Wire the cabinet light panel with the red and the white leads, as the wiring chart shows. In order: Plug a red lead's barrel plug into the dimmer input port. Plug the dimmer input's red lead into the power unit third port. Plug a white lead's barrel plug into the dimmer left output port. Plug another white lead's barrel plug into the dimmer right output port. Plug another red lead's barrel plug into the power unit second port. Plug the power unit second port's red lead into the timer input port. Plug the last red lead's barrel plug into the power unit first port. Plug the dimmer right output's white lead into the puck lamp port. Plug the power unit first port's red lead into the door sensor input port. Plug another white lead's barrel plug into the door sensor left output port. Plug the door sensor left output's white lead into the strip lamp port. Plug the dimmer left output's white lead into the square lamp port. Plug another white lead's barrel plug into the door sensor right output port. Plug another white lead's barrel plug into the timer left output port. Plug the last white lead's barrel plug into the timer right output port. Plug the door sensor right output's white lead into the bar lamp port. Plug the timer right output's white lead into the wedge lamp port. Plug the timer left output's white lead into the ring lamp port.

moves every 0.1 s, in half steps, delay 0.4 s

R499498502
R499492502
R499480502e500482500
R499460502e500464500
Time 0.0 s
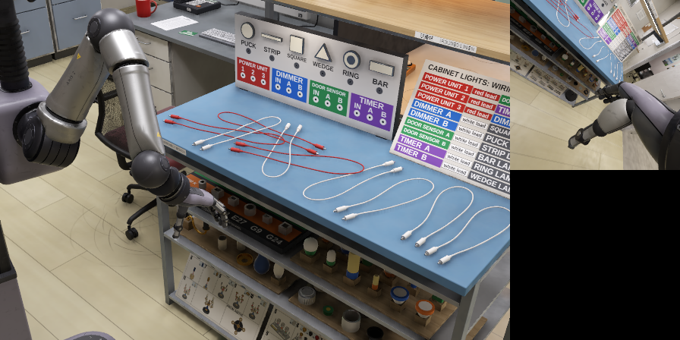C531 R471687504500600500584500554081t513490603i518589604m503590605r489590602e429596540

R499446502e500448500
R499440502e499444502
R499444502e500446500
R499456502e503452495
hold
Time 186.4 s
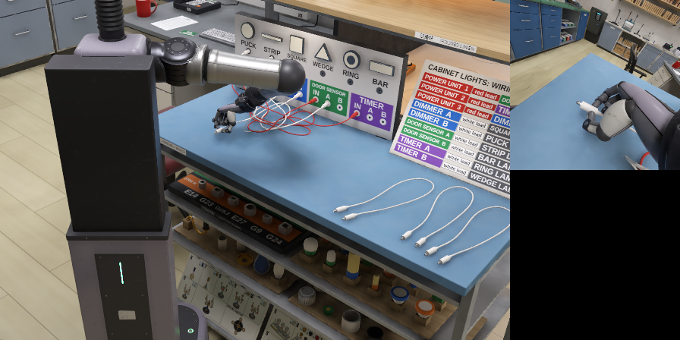C531 R473724680470589466425500566001t514528590i516547592m505536555r491534550e520650619

R524470532500422500500
R524472532500422500500
R524474532500422500500
R526474531500422500500t502512494i500489493r500500499
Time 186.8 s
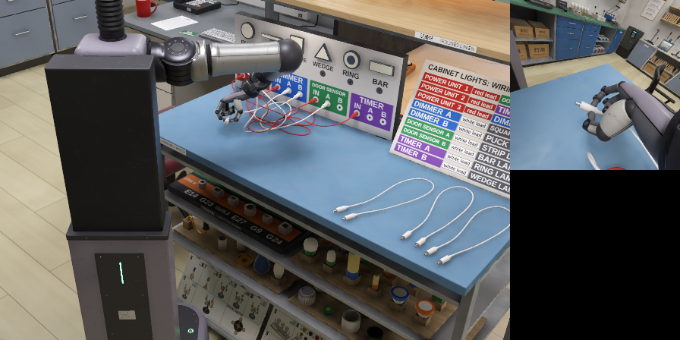C531 R478718685486589457405500531002t514528590i518547592m505537553r491535548e518642637

R524474529499422499500t502511494
R526476528499422499500t502509495i500491494
R526478528499422499500i502491495
R526478528500422500500t501509496
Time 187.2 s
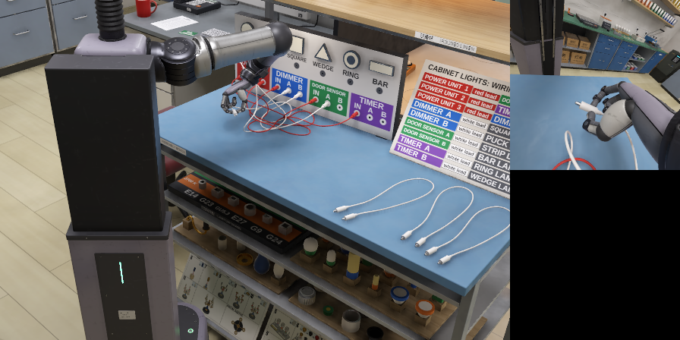C531 R483714690505589455401500487002t514528590i518547592m505538553r491536548e512637654

R527478527500422500500
R527478527501422499500
R530478527501422499500
R530478527501422499500
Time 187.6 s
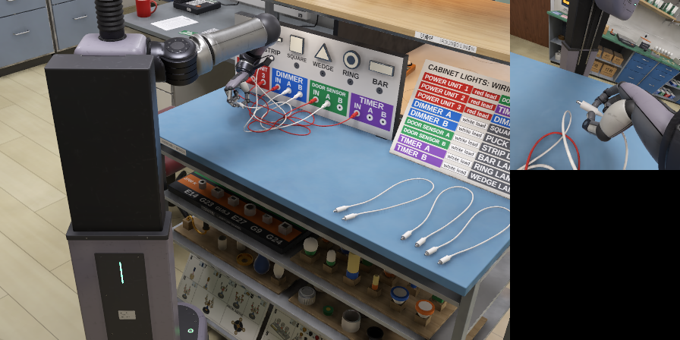C531 R489710695524589462416500446002t515528590i516547591m505538552r491536547e504635665

R530478527499422499500
R531480528499422499500
R533480527499422499500
R534480528501422499500
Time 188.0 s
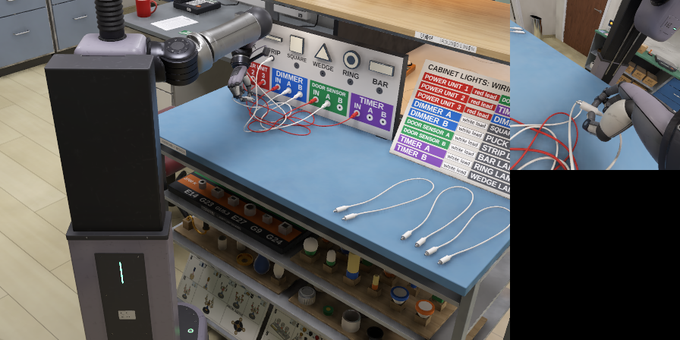C531 R494707701538589476447500415002t514528590i516547591m505538552r491536547e499633670

R536478527501422499500e515480481
R537478528500422500500
R538480530500422500500
R540480531500422500500
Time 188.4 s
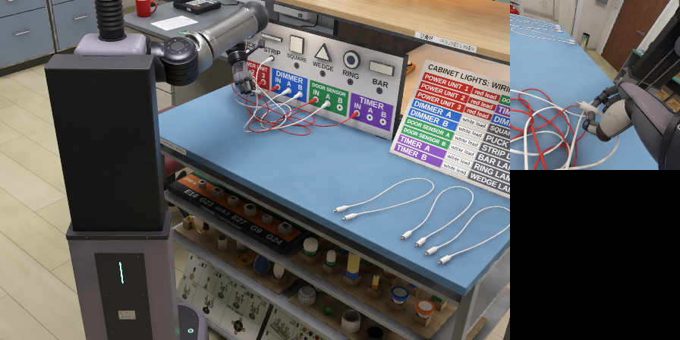C531 R500704706545589495489500401002t514528590i516547591m505538552r491536547e497629671

R541480533501422499500
R547478539501422499500
R553476543501428499500t502511495i502490494
R564474555500448500500t501509496i501491495
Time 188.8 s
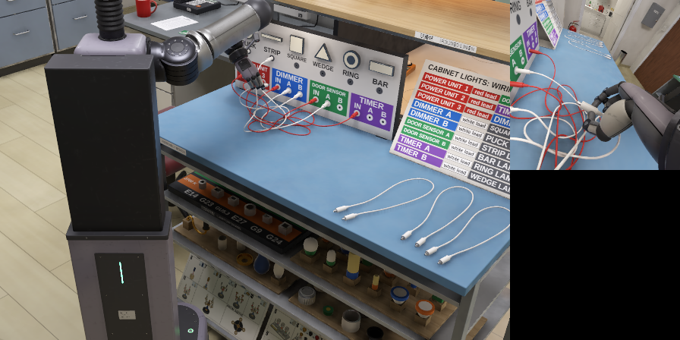C531 R506701711543589515532500405002t514528590i516547591m505538552r491536547e499626668

R574472562t502512494i503489493
R571476562t502514493i503487491
R560482551t502516492i503485490
R537492531t503518490i504484488
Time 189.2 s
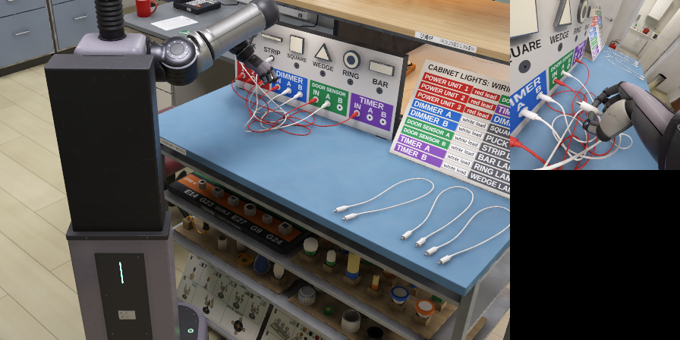C531 R513698718532589532569500428002t514528590i515547591m505538552r491536547e504623661

R519498512501500499500t503519489i504482487
hold
R500500497t502514492i503486491m500500499r500501499
R497500497t501510496i502490495
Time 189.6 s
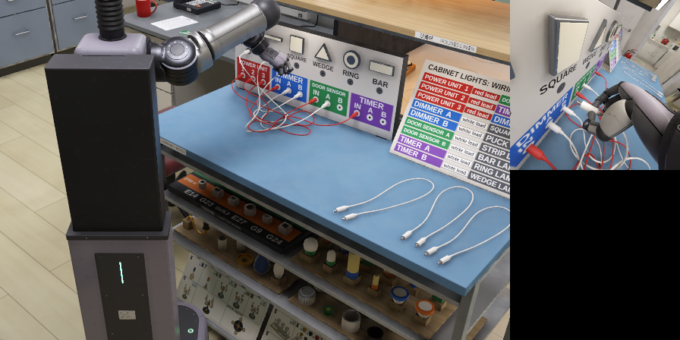C531 R525694728528589535578500437002t514528590i516547591m505538552r491536547e504623661

Rt502509496i502491495
Rt501509496
Rm500500501r500500501
hold
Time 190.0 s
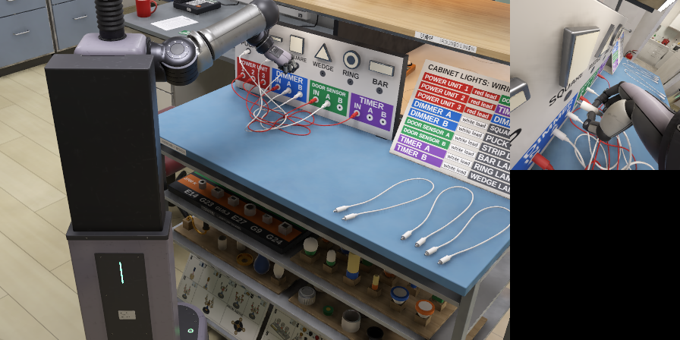C531 R528694730528589535578500437002t514528590i516547591m505538552r491536546e504624662

hold
hold
hold
R497496497
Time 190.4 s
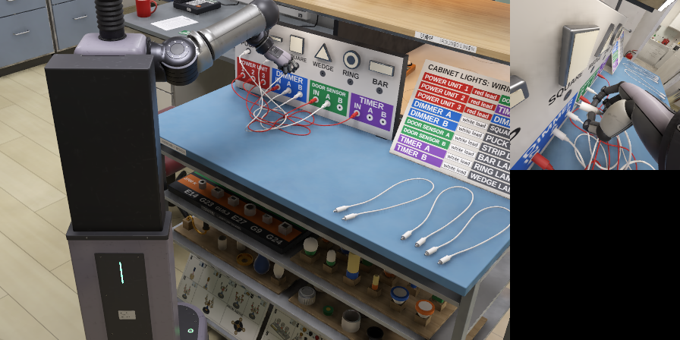C531 R527694730528589535578500437002t514528590i518547592m505538552r491537546e504624662

hold
hold
Rt503509495
hold
hold
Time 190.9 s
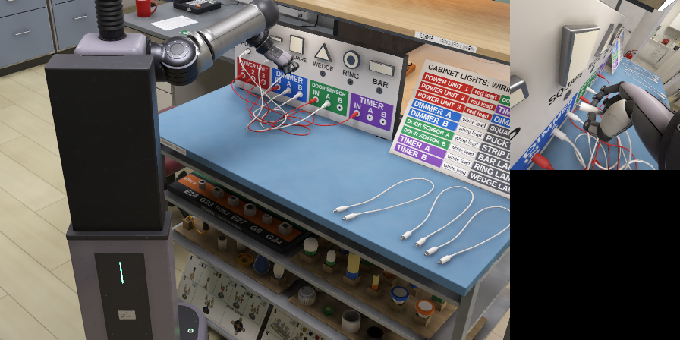C531 R527694730528589535578500437002t513528590i519547592m505538553r491537547e504624662

R508504503503512497500
R517508506506522495500
R515508508506522495500
R510504505504514496500
